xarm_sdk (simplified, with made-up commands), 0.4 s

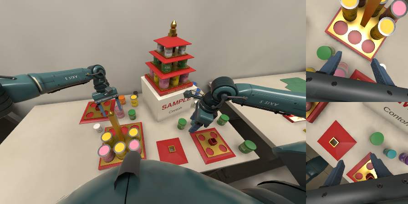R 341 -237 901, 9 15 -98, 87 -50 0, 63. L 504 139 877, -33 -13 -93, -37 93 0, 72. Base. Head -10 44. Camera 110 -14 1296, 71 -12 -69, -17 -99 0
right.set_servo_cartesian([341.2, -237.4, 901.1, -179.9, -10.1, 59.9])
right.set_gripper_position(488)
left.set_servo_cartesian([504.3, 139.0, 877.4, 179.9, -20.8, -158.5])
left.set_gripper_position(560)
base.move(0.0, 0.0, 0.0)
head.move(-9.9, 43.9)

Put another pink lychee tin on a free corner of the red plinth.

right.set_servo_cartesian([341.1, -237.4, 900.9, -179.9, -10.1, 59.9])
left.set_servo_cartesian([573.2, 126.1, 859.2, 180.2, -13.0, -163.6])
base.move(-0.2, 0.0, 0.0)
